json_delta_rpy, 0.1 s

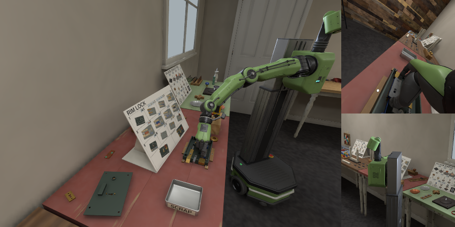R 206 -815 32, 7 -1 -100, 77 -64 6, 36, tips 15 11 124, 15 81 125, 7 45 63, -10 42 56. Base. Camera 726 -1193 550, -83 31 -45, 34 94 3

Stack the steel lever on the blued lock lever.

{"arm": {"grip": 0.22, "thumb": {"thumb_x": -0.3, "thumb_y": -5.3, "thumb_z": 0.8}, "index": {"index_x": 0.6, "index_y": 4.0, "index_z": 0.6}}}
